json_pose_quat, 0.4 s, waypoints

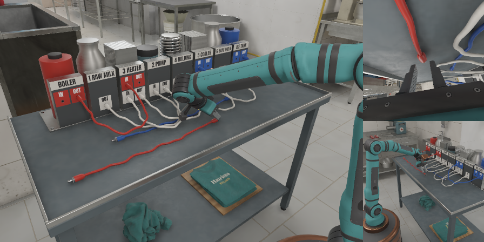R 587 287 39, 32 -63 -71, 89 45 0, 28. Camera -303 640 568, 84 -21 -51, -23 -97 2
{"arm": {"position": [0.587, 0.287, 0.039], "rotation": [0.325, 0.483, 0.788, -0.202], "gripper": 0.028}}

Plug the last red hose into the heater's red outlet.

{"arm": {"position": [0.589, 0.283, 0.014], "rotation": [0.329, 0.480, 0.788, -0.200]}}
